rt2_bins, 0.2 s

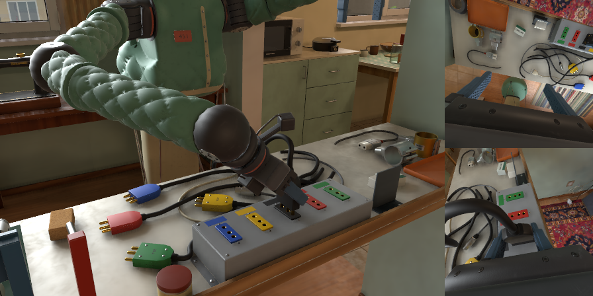R 1007 -243 985, 0 71 -70, 100 -1 -1, 50. L 836 96 1275, 0 0 -100, 0 -100 0, 110. Camera 1478 -676 1338, -79 48 -39, 52 85 -1

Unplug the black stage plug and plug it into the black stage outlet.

0 128 128 122 127 128 128 163 128 128 128 128 128 128 0
